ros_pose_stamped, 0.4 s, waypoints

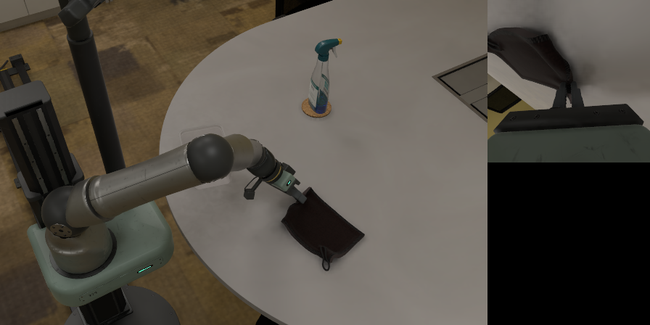R 132 596 23, 37 51 -77, -89 -5 -46, 9. Base. Camera 912 -40 1305, -57 33 -75, 51 86 -1
pose: {position: {x: 0.1316, y: 0.5965, z: 0.0229}, orientation: {x: -0.723, y: 0.603, z: 0.021, w: 0.336}}
gripper: {position: 0.0087}
base: {forward: 0.0000, left: 0.0000, turn_left: 0.000}

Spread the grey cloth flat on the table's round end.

pose: {position: {x: 0.1305, y: 0.6002, z: 0.0229}, orientation: {x: -0.724, y: 0.602, z: 0.019, w: 0.336}}
gripper: {position: 0.0084}
base: {forward: -0.0002, left: 0.0000, turn_left: 0.000}
